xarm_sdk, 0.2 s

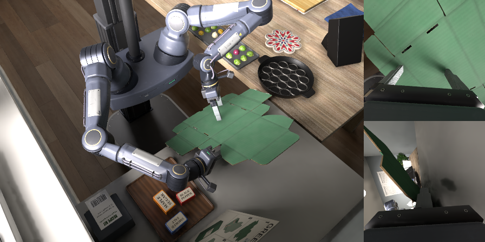R 620 -24 71, 0 96 -29, 0 -29 -96, 0. L 436 120 17, 50 3 -87, 65 -67 35, 110. Base. Camera 957 -466 1034, -46 34 -82, 61 79 -1
right.set_servo_cartesian([620.2, -23.9, 71.3, -107.2, -0.1, 0.2])
right.set_gripper_position(0)
left.set_servo_cartesian([436.0, 120.5, 17.4, 157.7, -20.6, 52.4])
left.set_gripper_position(850)
base.move(0.0, 0.0, 0.0)

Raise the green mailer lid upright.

right.set_servo_cartesian([618.2, -21.9, 78.3, -106.9, 0.0, 0.9])
left.set_servo_cartesian([437.0, 120.5, 16.4, 159.0, -20.0, 52.0])
left.set_gripper_position(848)
